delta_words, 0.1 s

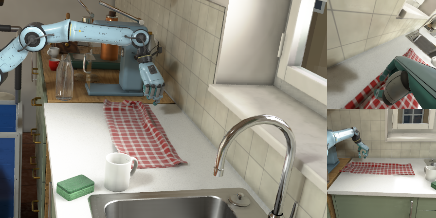R 24 632 1863, -5 97 22, 61 21 -77, 15, tips 18 33 148, 18 78 149, 8 52 88, -12 48 78, -25 46 71. Camera 711, 4 34 94, 99 -11 0

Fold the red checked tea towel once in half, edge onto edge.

R right 1 down 1 near 2 cw 2 tipleft 1 open 1t500499500i500501500m500500500r500500500l500500499
